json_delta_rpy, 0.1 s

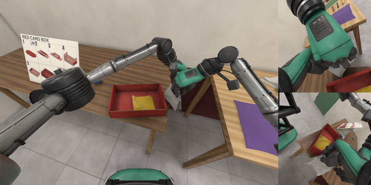R 450 -185 936, 12 -1 -99, -4 100 -1, 0, tips 16 39 125, 23 53 126, 6 51 127, -12 47 122, -27 49 110. L 528 -186 937, 5 1 -100, -13 99 0, 0, tips 16 -39 125, 16 -53 126, 5 -51 126, -12 -47 122, -28 -49 109. Base. Head 0 42. Camera 132 -1 1306, 66 0 -75, 0 -100 0

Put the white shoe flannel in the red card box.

{"right": {"position": {"x": -0.4, "y": 12.5, "z": -1.2}}, "left": {"position": {"x": -1.2, "y": 12.7, "z": -2.2}}}
